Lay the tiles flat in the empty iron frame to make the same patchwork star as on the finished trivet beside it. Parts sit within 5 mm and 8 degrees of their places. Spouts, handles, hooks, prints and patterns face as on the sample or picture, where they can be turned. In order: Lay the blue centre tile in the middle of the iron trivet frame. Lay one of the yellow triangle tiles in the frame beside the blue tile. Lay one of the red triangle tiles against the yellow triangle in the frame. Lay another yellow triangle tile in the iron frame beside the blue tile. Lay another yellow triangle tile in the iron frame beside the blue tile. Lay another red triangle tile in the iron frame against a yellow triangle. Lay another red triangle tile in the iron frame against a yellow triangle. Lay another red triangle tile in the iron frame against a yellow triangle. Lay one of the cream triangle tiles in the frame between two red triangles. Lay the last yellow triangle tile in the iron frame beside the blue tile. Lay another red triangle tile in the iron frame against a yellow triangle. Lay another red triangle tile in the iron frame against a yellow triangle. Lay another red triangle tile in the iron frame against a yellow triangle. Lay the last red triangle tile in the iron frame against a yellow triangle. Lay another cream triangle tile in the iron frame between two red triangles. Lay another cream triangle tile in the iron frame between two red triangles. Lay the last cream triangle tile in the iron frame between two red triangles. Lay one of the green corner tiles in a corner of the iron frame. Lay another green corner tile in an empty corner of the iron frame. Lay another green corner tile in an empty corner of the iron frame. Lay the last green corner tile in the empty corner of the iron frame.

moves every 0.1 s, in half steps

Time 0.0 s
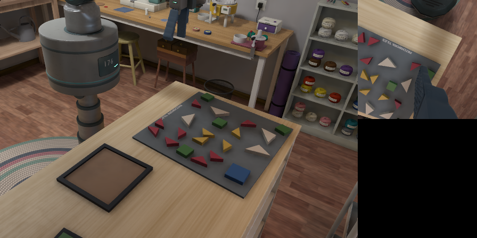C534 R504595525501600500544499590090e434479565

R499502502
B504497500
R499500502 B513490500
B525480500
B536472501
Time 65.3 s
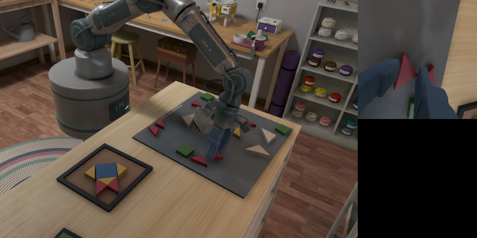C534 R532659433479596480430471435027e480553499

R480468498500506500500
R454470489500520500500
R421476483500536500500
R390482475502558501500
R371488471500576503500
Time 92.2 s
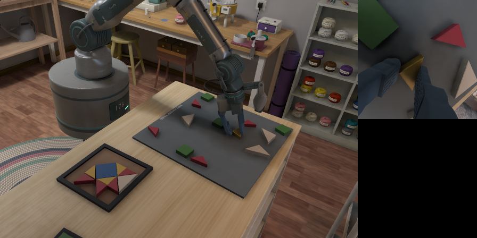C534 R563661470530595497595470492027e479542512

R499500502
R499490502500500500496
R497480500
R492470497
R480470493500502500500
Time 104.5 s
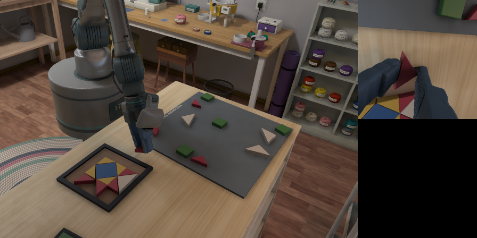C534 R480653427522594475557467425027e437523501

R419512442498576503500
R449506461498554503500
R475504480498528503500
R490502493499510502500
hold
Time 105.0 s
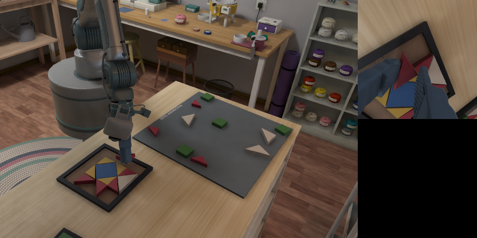C534 R467655417509594468523467408027e436525498

hold
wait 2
R500500503
R501500506
R503500507
hold
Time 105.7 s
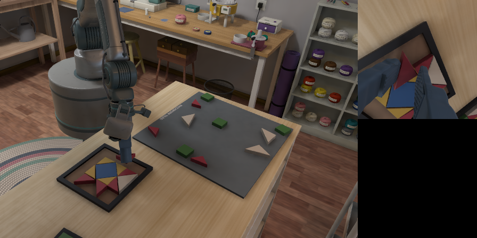C534 R467655418509594468523467408027e436524498

hold
hold
R497510500496500499500
R496518502
R498522503497502498500
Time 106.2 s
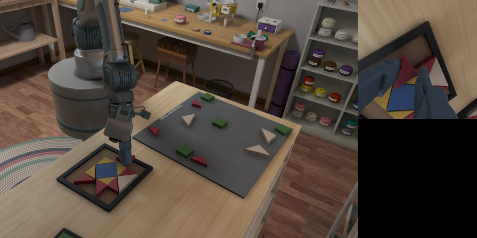C534 R467658418509594466522465409027e436525497

R499520502
R500514500
R498508499
R498504499
R499506502
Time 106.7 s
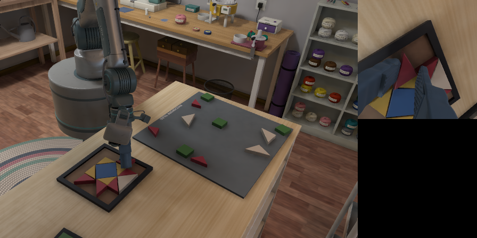C534 R467660417509594466522465409027e437527495

hold
R499504502
hold
R499502502
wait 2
R499500504500500500510
R499500504500500500503
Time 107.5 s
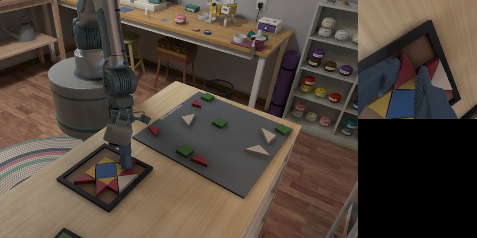C534 R467661417509594466522465409027e437527495

R499494502
R499484502
R502474504
R506468505500498500500
R519468508500486500504
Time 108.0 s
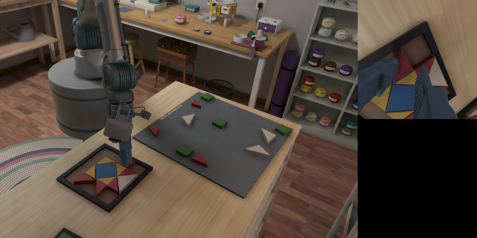C534 R468657417509594466522465409030e436525497

R538470512500468500500
R552478517502450501500
R560488519502436501500
R562492520502428501500
R568496522502416501500
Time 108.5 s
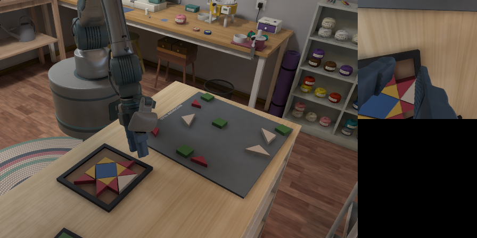C534 R481651421522594474561466428034e438524499

R579498524502404501500
R585502526502398501500
R586502527502398501500
R586504527500398500500
R585506526500396500500
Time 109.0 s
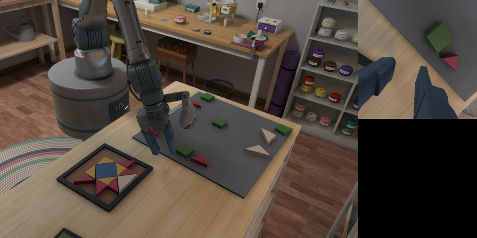C534 R501651427532595497595468493034e446531493

R583510525500396500500
R581514524499398502500
R574516524499406502500
R562514520500414500500
R539510514500438500500
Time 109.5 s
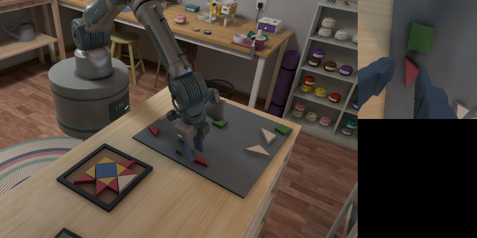C534 R524654433519595523558470575034e461547486

R519506508498464499500
R506502505500486497500
R500500503
R499500502500500500500
hold
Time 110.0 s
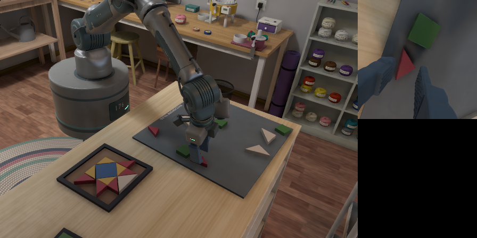C534 R526655434515595526545470584034e464551485

R499502502
R499512504
R503522507
R503528510
R503526510
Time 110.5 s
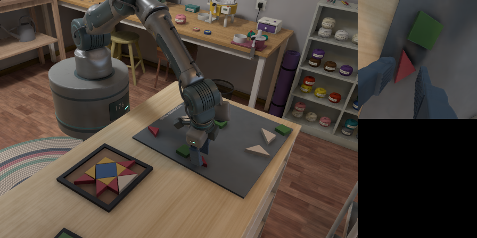C534 R527658435515595526545470584034e465552485

R501520508
R501514506
hold
R499502502
hold
hold
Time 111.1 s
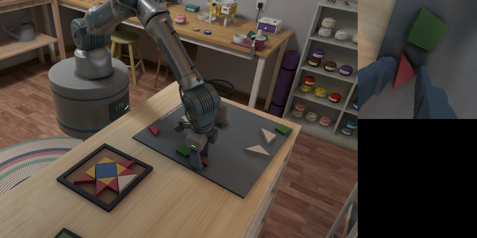C534 R527662436515595526545470584034e466553484

R499500502500500500490
hold
hold
hold
R499500504
R499492504
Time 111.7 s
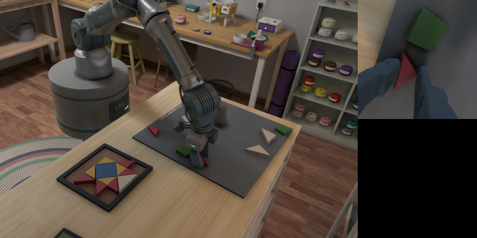C534 R527661436515595526545470584027e466553484

R498482503500500500496
R493472500
R487468498498504499500
R461470492500518500500
R432474485500538500500
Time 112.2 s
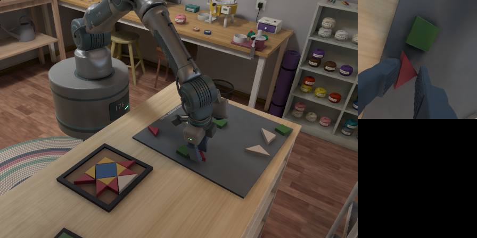C534 R524655435516595525549470582027e462548486

R401480476501564498500
R381486471501586498500
R370494468500596500500
R370498468500600500500
R372502469500600500500
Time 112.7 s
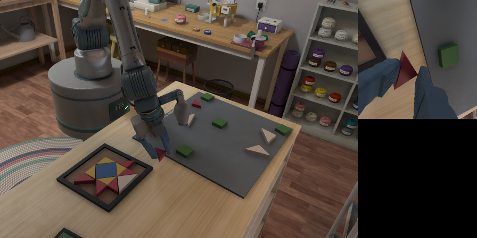C534 R497652427530595511589468534027e441532490

R370502468500600500500
R369502467499600502500
R369504467499600502500
R371510467499602502500
R371514467499600502500
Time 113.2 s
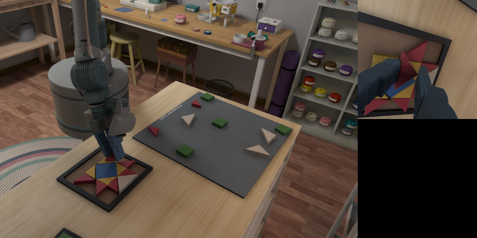C534 R459653417526594481575467442027e426524495

R387512468497594500500
R407512475497584500500
R437510484499562502500
R465506490498538503500
R485502497498518503500
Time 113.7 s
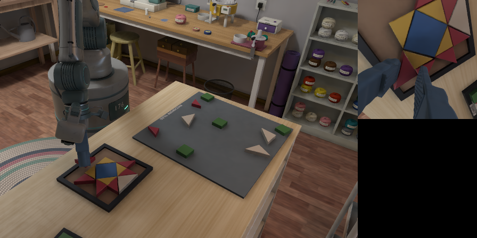C534 R438655411510594468524466409027e421524495

hold
hold
hold
R499510502498500499500
R499520502
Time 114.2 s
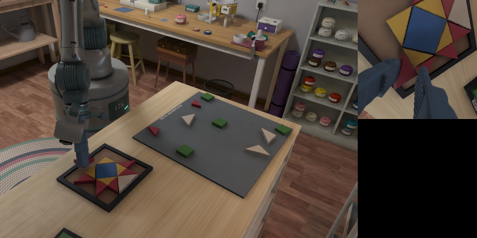C534 R437656411508594467522466409027e422524494

R499524502498500499500
R499520502
R500512500
R504508498
R503506500
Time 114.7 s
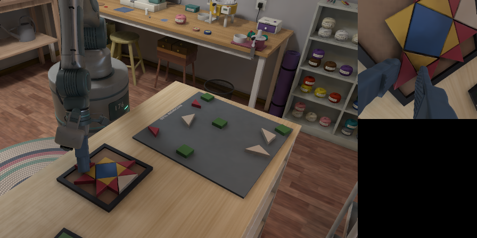C534 R438660410509594466522465409027e422526492

R502506501
R499506502
hold
R498504503
hold
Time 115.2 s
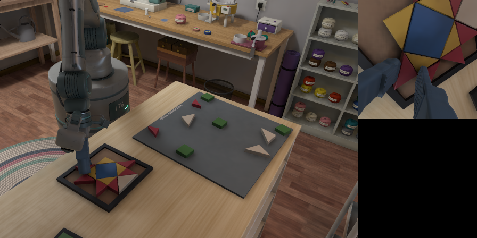C534 R438661410509594466522465409027e422527491

hold
R499500502500500500510
R499500502500500500504
hold
R499490504
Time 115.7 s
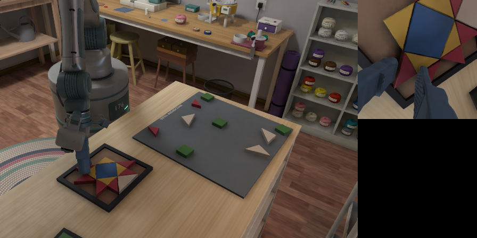C534 R438661410509594466522465409031e422527491

R499478504
R503468507498498499500
R509468514500494500503
R529470535500480500500
R548474559502460501500
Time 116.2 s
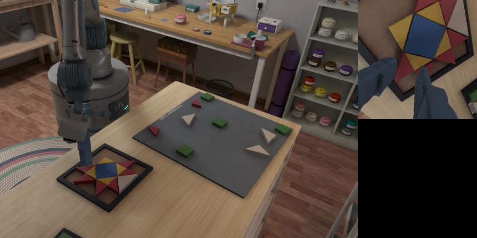C534 R441654413511594467528465411034e422522497

R564480576502440501500
R571488583502428501500
R577496592503416500500
R584500600503408500500
R587502605502406501500
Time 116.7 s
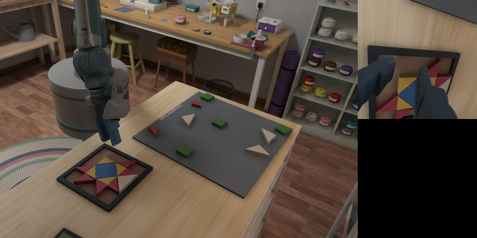C534 R459651435527594480578467447034e425517506

R589506606503404502500
R587510605503404502500
R585514601502404501500
R577516592502410501500
R564516578502416501500
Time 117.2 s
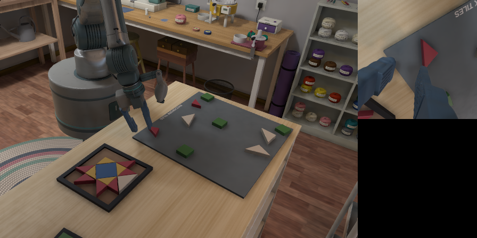C534 R482653461529595506593470523034e435517510

R543512553503438500500
R522508531501462498500
R508504513501484498500
hold
hold
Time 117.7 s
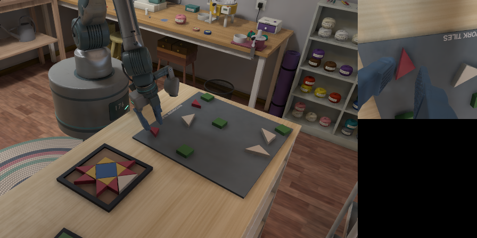C534 R488655469526595515581470551034e440519509

R499502502500500500500
hold
R500504503
R502514504
R505526506
R505530506
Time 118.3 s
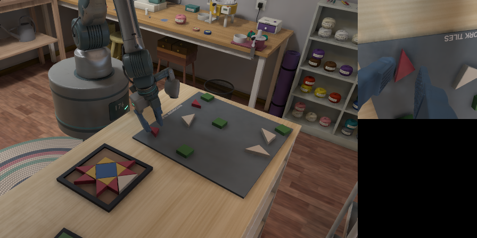C534 R489657469525595515581470551034e441520508

R504526505
R502516504
R500510503
R499506502
hold
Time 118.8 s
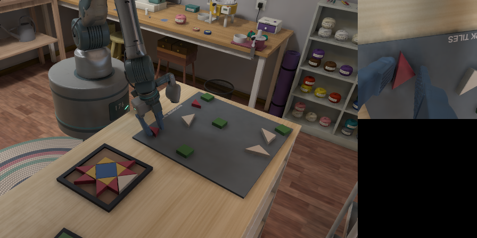C534 R490661470525595515581470551034e443522505

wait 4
R497502500
hold
hold
hold
R499500502500500500490
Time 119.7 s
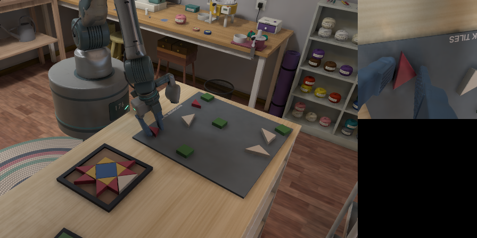C534 R490662470525595515581470551034e443522505

hold
hold
hold
R499498502
R499488502500500500496
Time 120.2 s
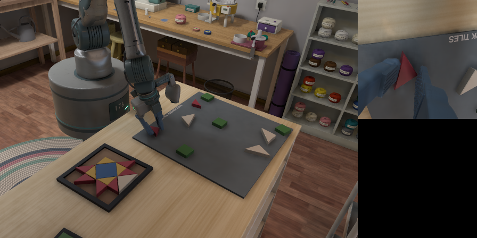C534 R490661470525595515581470551027e443522505

R497478500
R494472498
R484470488500502500500
R466472468500504500500
R447478450501510498500
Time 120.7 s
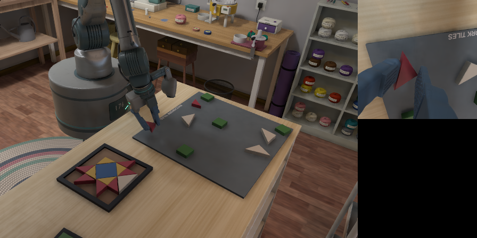C534 R486654466526595515581470550027e439519508

R429486431501514498500
R418492419501518498500
R413500415501518498500
R413506415498520499500
R413512415498520499500
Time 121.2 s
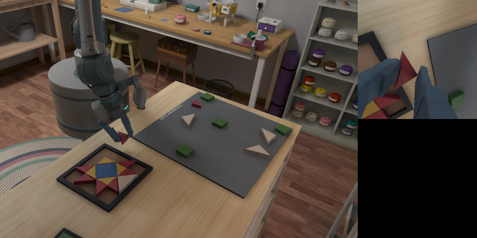C534 R463652443531594511588467535027e428521499

R418514419500520500500
R429514431500518500500
R444512448498516499500
R465508470497510500500
R485504487499506502500
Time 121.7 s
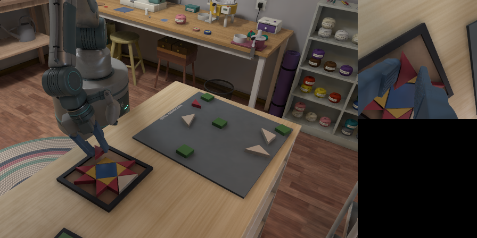C534 R449655428533594507591466523027e420527490

hold
R499500502
hold
hold
R499510502500500497500
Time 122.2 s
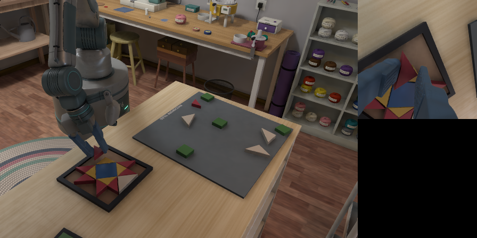C534 R449655428533594507592467522027e419527490

R499520502501500496500
R499524502
R499522502
R500514503
R502506504
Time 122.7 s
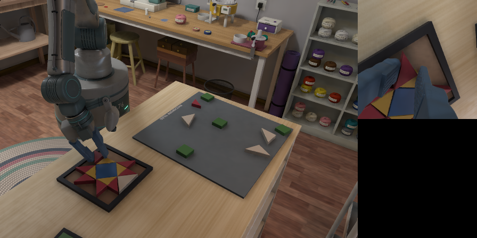C534 R448660428534594507591465522027e419529487

R503504502
R500506503
R499508502
R499506502
hold
